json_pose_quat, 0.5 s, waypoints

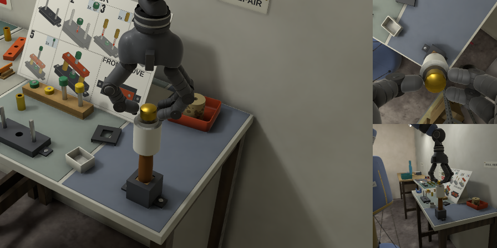R 703 -92 226, 1 0 -100, 91 -42 0, 33, tips 0 -28 159, 15 27 160, -15 27 160. Base. Camera 416 -749 756, 39 69 -61, 90 -43 9
{"arm": {"position": [0.703, -0.092, 0.226], "rotation": [0.001, 0.843, 0.538, 0.003], "gripper": 0.033, "thumb": [0.000, -0.028, 0.159], "index": [0.015, 0.027, 0.160], "middle": [-0.015, 0.027, 0.160]}, "base": [0.000, 0.000, 0.000]}

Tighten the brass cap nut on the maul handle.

{"arm": {"position": [0.703, -0.091, 0.226], "rotation": [0.001, 0.874, 0.486, 0.002], "gripper": 0.023, "thumb": [0.000, -0.027, 0.159], "index": [0.015, 0.019, 0.160], "middle": [-0.015, 0.019, 0.160]}}
